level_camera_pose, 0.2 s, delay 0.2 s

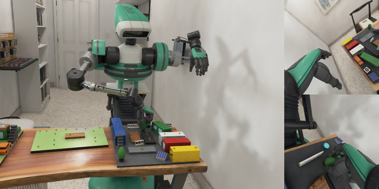R 33 522 1317, 0 100 1, 75 0 66, 29, tips 15 25 125, 24 70 125, 6 69 125, -10 40 66, -22 39 60. L 308 211 1375, -1 100 0, -18 0 98, 96, tips 15 12 123, 21 -106 124, 4 -106 125, -13 -107 122, -28 -104 102. Base. Camera 1336, 1 25 97, 100 -5 0
R508631579500600501575500566029t500500500i500500500m500500500r500500500l500500500 L577553594499600500482500598096t500500500i500500500m500500500r500500500l500500500 B500500500

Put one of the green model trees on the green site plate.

R508631579500600501575500566013t500508498i499497500m500497499r500500499l501500500
